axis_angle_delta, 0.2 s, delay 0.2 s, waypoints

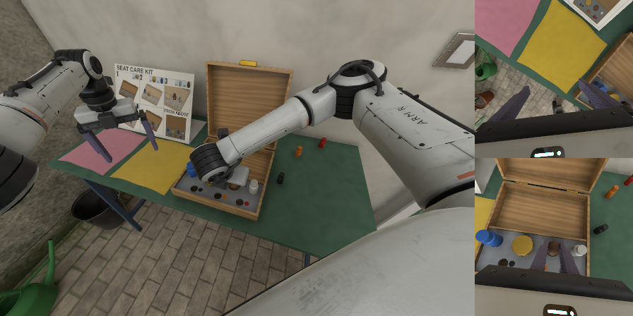R 472 -167 70, 39 -36 -85, -68 -74 0, 26. L 648 115 149, 0 0 -100, 0 -100 0, 128. Base. Head -24 46. Camera 144 -33 536, 63 -28 -72, -41 -91 0

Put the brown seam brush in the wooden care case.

right position: 0.0 0.0 -0.3; rotation: 0.43 -0.47 0.77 0.1; gripper: 4.3
left position: 0.0 0.0 0.0; rotation: -0.24 -0.97 0.02 0.1
base: 0.0 0.0 0.0
head: 0.3 -0.1
